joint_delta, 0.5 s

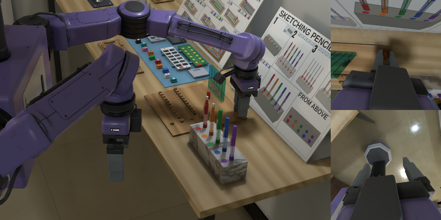R joints 155 59 55 130 -16 -111 96, 341 -202 246, 0 0 -100, 0 -100 0, 94. L joints 91 34 80 53 -53 -100 66, 651 304 33, -1 0 -100, 29 -96 0, 19. Torso joints 649. Base. Camera 442 -1065 953, -1 83 -56, 100 2 2

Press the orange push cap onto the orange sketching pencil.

L499502498503498505499481 B500500500
